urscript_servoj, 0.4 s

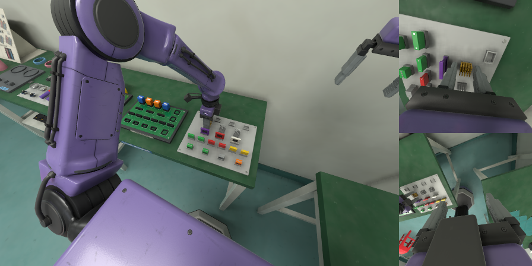R joints 131 23 67 58 -6 -134 81, 571 -187 320, 0 0 -100, 0 -100 0, 94. L joints 142 6 13 102 -6 -50 -49, 507 191 28, 0 0 -100, 99 12 0, 39. Torso joints 642. Camera 115 33 541, 51 27 -82, 46 -89 0
servoj([2.2817, 0.4016, 1.1697, 1.0109, -0.1123, -2.3317, 1.4205]) # right
rq_move(0) # right
servoj([2.4781, 0.1096, 0.2289, 1.7766, -0.0964, -0.8807, -0.8630]) # left
rq_move(150) # left
set_torso([0.642])

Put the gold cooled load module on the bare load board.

servoj([2.2812, 0.4009, 1.1697, 1.0099, -0.1122, -2.3319, 1.4203]) # right
servoj([2.4704, 0.1077, 0.2284, 1.7736, -0.0987, -0.8736, -0.8643]) # left
rq_move(255) # left
